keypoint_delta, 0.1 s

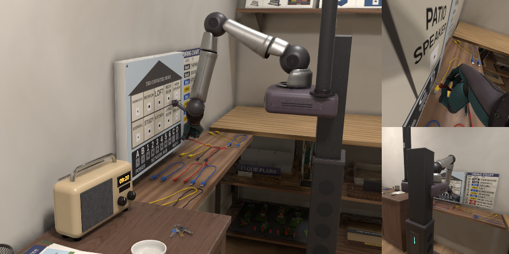R -22 535 1945, -36 92 16, 37 -1 93, 1, tips 19 35 106, 19 56 108, 6 45 62, -10 44 55, -22 42 50. Base. Camera 624, 0 24 97, 100 -1 0

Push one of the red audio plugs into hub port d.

R499500502502501502498501493t501509496i502491494m500500501r500500500l500501500 B500500500
